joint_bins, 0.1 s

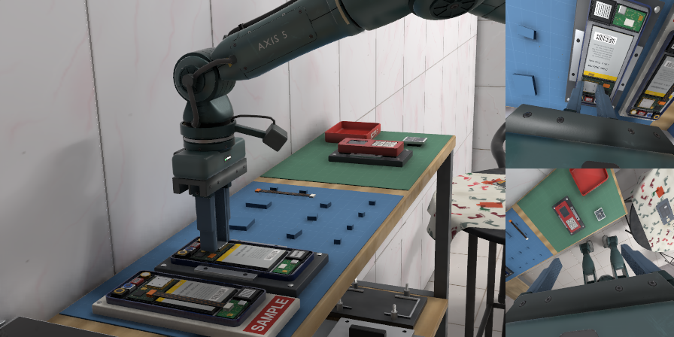R joints 125 7 -95 78 -56 97 -108, 415 30 282, 0 0 -100, 0 -100 0, 110. L joints -29 111 -2 74 119 -66 0, 381 617 33, -1 1 -100, -28 96 1, 23. Torso joints 354. Camera -260 1240 382, 65 -71 -28, -75 -66 -4

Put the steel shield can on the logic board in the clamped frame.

128 128 128 128 128 128 128 255 128 128 128 128 128 128 128 89 128
